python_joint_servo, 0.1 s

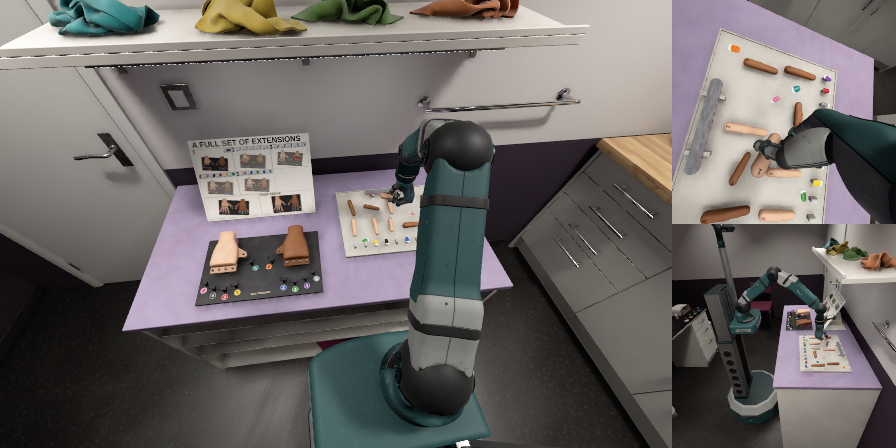R joints 15 43 87 49 108, 623 -127 103, 33 50 -80, -44 -67 -60, 0, tips 51 42 119, 21 50 122, 5 41 64. Torso joints 656. Base. Head -9 52. Camera 14 161 781, 61 -9 -78, -15 -99 0
arm.servo_j([0.269, 0.755, 1.527, 0.862, 1.884])
arm.gripper.move(0.000)
arm.move_thumb(0.051, 0.042, 0.119)
arm.move_index(0.021, 0.050, 0.122)
arm.move_middle(0.005, 0.041, 0.064)
torso.move(0.656)
base.move(0.000, 0.000, 0.000)
head.move(-0.151, 0.902)

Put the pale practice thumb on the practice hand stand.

arm.servo_j([0.240, 0.750, 1.536, 0.857, 1.517])
arm.move_thumb(0.046, 0.045, 0.120)
arm.move_index(0.021, 0.048, 0.121)
head.move(-0.148, 0.901)
